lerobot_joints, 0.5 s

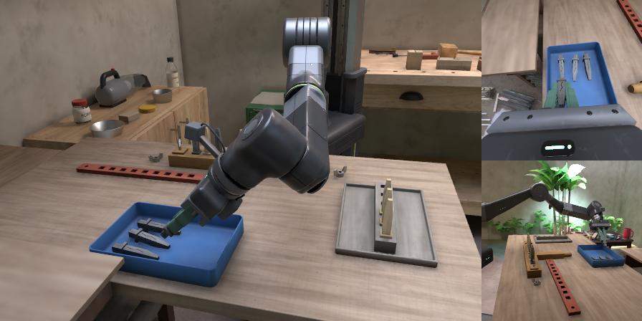R joints -32 78 24 -45 87 -76, 797 219 94, 29 -65 -70, -92 -40 0, 13. Torso joints 462. Base. Camera 1161 692 469, -68 -61 -41, -65 76 -4
{"j1.pos": -31.9, "j2.pos": 77.8, "j3.pos": 24.3, "j4.pos": -44.8, "j5.pos": 87.2, "j6.pos": -75.5, "grip.pos": 12, "t1.pos": 462.5, "forward.pos": 0.0, "left.pos": 0.0, "turn_left.pos": 0.0}

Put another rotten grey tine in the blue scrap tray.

{"j1.pos": -31.8, "j2.pos": 78.6, "j3.pos": 24.4, "j4.pos": -44.7, "j5.pos": 86.3, "j6.pos": -75.0, "grip.pos": 0, "t1.pos": 462.3, "forward.pos": 0.1, "left.pos": 0.0, "turn_left.pos": 0.0}
